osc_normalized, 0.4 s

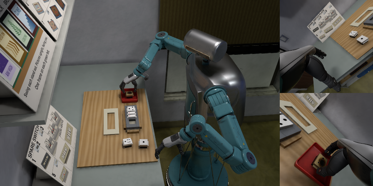R 493 -257 886, 0 0 -100, 100 1 0, 59, tips 15 10 124, 21 83 126, 4 84 125. L 353 417 1011, 0 0 -100, -100 0 0, 96, tips 15 12 123, 21 -106 124, 4 -106 125. Base. Camera 594 1279 2048, -9 -79 -61, -99 11 1

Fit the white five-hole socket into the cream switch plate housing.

[0.050, 0.453, 0.132, 0.004, -0.003, 0.038, -0.22, 0.000, 0.000, 0.000, 0.000, 0.000, 0.000, 0.000, 0.000, 0.000, 0.000, 0.000, 0.000, 0.000, 0.000, 0.000, -1.00, 0.000, 0.000, 0.000, 0.000, 0.000, 0.000, 0.000, 0.000, 0.000, 0.000, 0.000, 0.000]
